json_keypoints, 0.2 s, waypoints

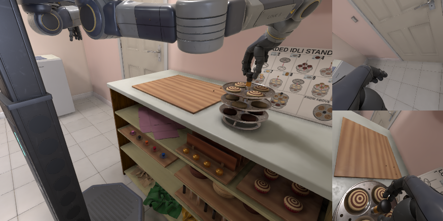R 431 -546 1078, 0 1 -100, 73 68 0, 35, tips 15 22 124, 24 71 125, 7 72 125, -10 40 66, -22 39 60. L 335 503 1167, 0 0 -100, -79 -61 0, 96, tips 15 12 123, 21 -106 124, 4 -106 125, -13 -107 122, -28 -104 102. Base. Camera -237 -687 1230, 70 56 -44, 62 -78 -1
{"right": {"points": [431.2, -547.0, 1198.5, 410.8, -564.6, 1078.4, 451.0, -527.6, 1078.6], "thumb": [14.8, 22.0, 124.2], "index": [23.7, 71.3, 125.2], "middle": [6.6, 71.8, 125.2], "ring": [-9.8, 40.4, 65.7], "little": [-21.7, 38.8, 59.6]}, "left": {"points": [334.9, 503.1, 1287.1, 289.4, 467.7, 1166.9, 381.0, 538.9, 1167.3], "thumb": [15.1, 12.0, 123.1], "index": [21.1, -105.7, 124.2], "middle": [4.0, -106.2, 125.3], "ring": [-12.5, -106.9, 121.5], "little": [-28.1, -104.4, 102.2]}, "base": [0.0, 0.0, 0.000]}

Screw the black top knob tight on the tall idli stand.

{"right": {"points": [431.9, -546.8, 1199.2, 419.8, -571.2, 1079.2, 444.0, -522.1, 1079.3], "thumb": [14.9, 21.9, 124.2], "index": [23.6, 71.4, 125.2], "middle": [6.6, 71.9, 125.1], "ring": [-9.8, 40.3, 64.9], "little": [-21.5, 38.7, 59.7]}, "left": {"points": [335.5, 503.3, 1287.1, 290.0, 467.7, 1167.0, 381.5, 538.9, 1167.2]}, "base": [0.1, 0.0, 0.000]}
